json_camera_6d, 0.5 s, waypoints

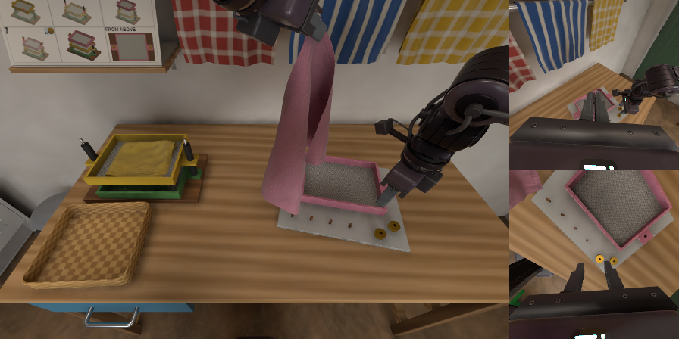R 304 59 510, 0 62 79, 76 -51 40, 36. L 80 -190 302, 66 -7 75, 65 56 -52, 2. Base. Head 0 47. Camera 595, 0 -68 -73
{"right": {"position": [0.304, 0.059, 0.510], "rotation": [-0.646, -0.600, 0.472, 0.763, -0.509, 0.398], "gripper": 0.036}, "left": {"position": [0.080, -0.190, 0.302], "rotation": [0.380, -0.827, -0.414, 0.646, 0.558, -0.521], "gripper": 0.002}, "base": [0.000, 0.000, 0.000], "head": [-0.001, 0.820]}

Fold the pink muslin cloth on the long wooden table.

{"right": {"position": [0.304, 0.059, 0.510], "rotation": [-0.646, -0.600, 0.471, 0.763, -0.508, 0.399], "gripper": 0.036}, "left": {"position": [0.079, -0.190, 0.303], "rotation": [0.382, -0.826, -0.413, 0.645, 0.559, -0.521], "gripper": 0.000}, "base": [-0.066, 0.095, 0.000], "head": [-0.001, 0.820]}
